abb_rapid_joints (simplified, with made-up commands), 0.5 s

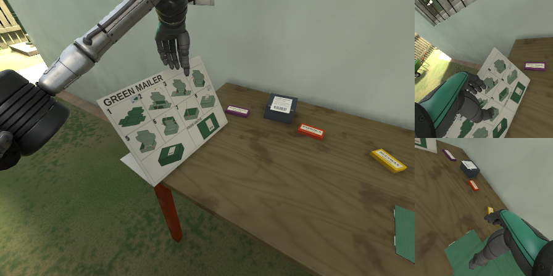R joints 38 124 -49 124 101 -27 12, 393 -451 964, 0 0 -100, 100 1 0, 96, tips 15 -12 123, 21 106 124, 4 106 125, -13 107 122, -28 104 102. L joints 92 23 -57 70 43 -99 61, 660 157 1089, -3 -9 -100, -88 -47 7, 50, tips 15 -14 124, 21 -79 125, 4 -80 125, -12 -80 122, -28 -82 109. Torso joints 242. Base. Head 8 35. Camera 143 12 1300, 73 11 -67, 14 -99 -2
T_ROB_R: MoveAbsJ [37.8,124.5,-49.2,124.0,100.8,-27.0,12.0], v10, fine, tool0;
T_ROB_R: g_MoveTo 96.0;
T_ROB_R: Set_thumb [14.9,-12.0,123.1];
T_ROB_R: Set_index [21.1,105.6,124.2];
T_ROB_R: Set_middle [3.9,106.3,125.3];
T_ROB_R: Set_ring [-12.6,106.7,121.6];
T_ROB_R: Set_little [-28.2,104.3,102.2];
T_ROB_L: MoveAbsJ [91.5,23.2,-56.5,70.4,42.9,-99.4,61.3], v10, fine, tool0;
T_ROB_L: g_MoveTo 50.1;
T_ROB_L: Set_thumb [15.1,-14.3,124.5];
T_ROB_L: Set_index [20.7,-79.3,125.4];
T_ROB_L: Set_middle [3.8,-79.5,125.0];
T_ROB_L: Set_ring [-12.3,-80.2,121.8];
T_ROB_L: Set_little [-27.6,-81.8,109.0];
Set_torso [241.9];
Set_base [0.0,0.0,0.0];
Set_head [8.0,35.1];

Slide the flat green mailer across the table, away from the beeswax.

T_ROB_R: MoveAbsJ [38.0,119.3,-50.0,121.9,101.2,-26.3,5.2], v50, fine, tool0;
T_ROB_L: MoveAbsJ [83.6,29.6,-53.2,94.1,51.8,-92.3,50.4], v300, fine, tool0;
T_ROB_L: g_MoveTo 50.3;
T_ROB_L: Set_thumb [14.9,-13.9,124.2];
T_ROB_L: Set_ring [-12.1,-79.8,121.1];
T_ROB_L: Set_little [-27.6,-81.4,109.4];
Set_base [0.0,0.1,0.0];
